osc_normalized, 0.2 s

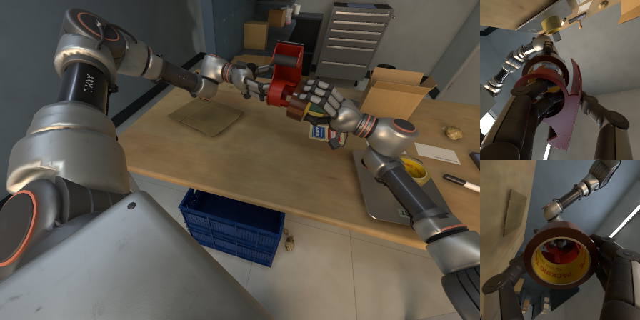R 607 243 210, -18 98 11, -41 -17 90, 97, tips 0 -57 145, 23 53 146, 0 58 147, -23 54 146. L 617 337 231, 20 -98 -1, 89 18 42, 16, tips 0 35 144, 23 -10 147, 0 1 144, -23 -9 147. Base. Camera 112 53 495, 53 46 -71, 65 -76 0

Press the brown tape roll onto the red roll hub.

[-0.005, 0.026, 0.003, 0.000, 0.000, 0.000, -0.31, 0.000, 0.000, 0.000, 0.000, 0.000, 0.000, 0.000, 0.000, 0.000, 0.000, 0.000, 0.000, 0.000, 0.000, 0.000, 0.000, 0.000, 0.000, 0.98, 0.000, 0.000, 0.000, 0.000, 0.000, 0.000, 0.000, 0.000, 0.000, 0.000, 0.000, 0.000, 0.000, 0.000, 0.000]
